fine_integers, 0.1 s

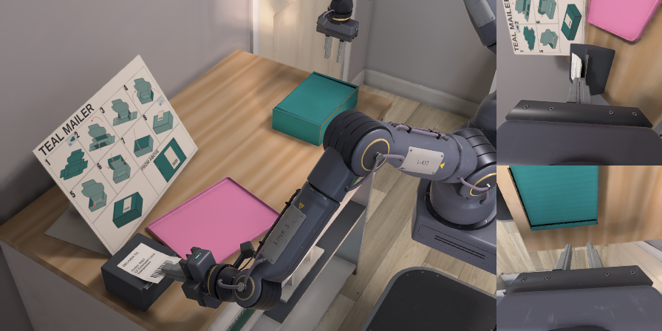R 576 -220 123, 3 0 -100, 100 -1 3, 28. L 483 666 95, 93 0 -37, -37 0 -93, 0. Base. Camera -83 1233 1040, 42 -63 -65, -83 -55 0
57610,-21999,12267,22096,21976,328,2815,48345,66604,9510,-14888,14813,-10014,0,0,0,0

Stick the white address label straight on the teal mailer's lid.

57575,-22046,12299,22098,21979,343,2815,48826,65407,14194,-15055,14946,-9920,26,9,4,1
